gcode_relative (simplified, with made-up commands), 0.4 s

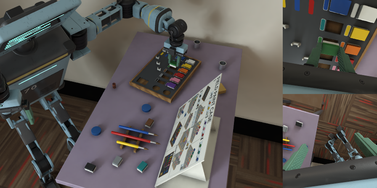R 404 -201 325, 0 0 -100, -52 -85 0, 110. L 338 643 57, 0 -1 -100, 97 26 0, 37. Base. Camera 1124 -297 1060, -52 47 -71, 68 74 -1

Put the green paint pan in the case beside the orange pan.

T2 G91 G1 X0.5 Y-0.3 Z-2.8 A4.8 B4.8 C0.2 S26.8
